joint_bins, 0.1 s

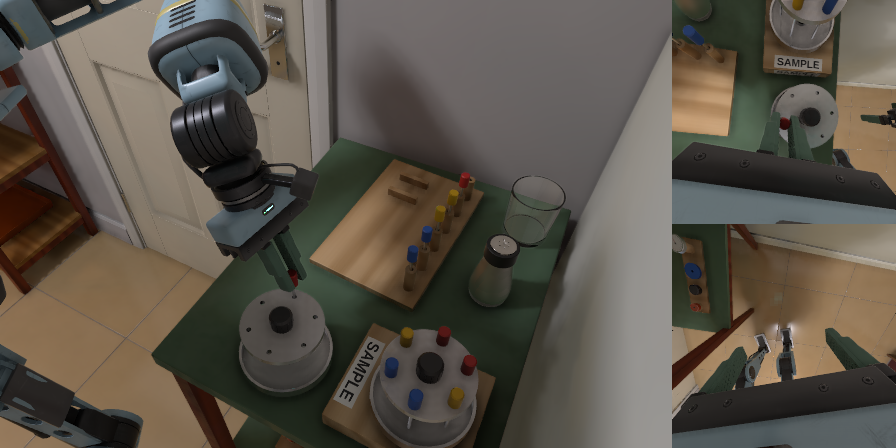R joints 20 -1 -15 114 0 -115 15, 359 -166 765, 0 0 -100, 0 -100 0, 110. L joints 126 47 -118 125 -110 54 -127, 462 161 967, 36 -21 -91, -52 -85 -1, 13. Torso joints 463. Base. Camera 564 -220 1474, -8 68 -73, 99 10 -1

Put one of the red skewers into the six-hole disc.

128 128 128 128 128 128 128 255 125 128 127 127 125 127 129 0 128 128 128 128
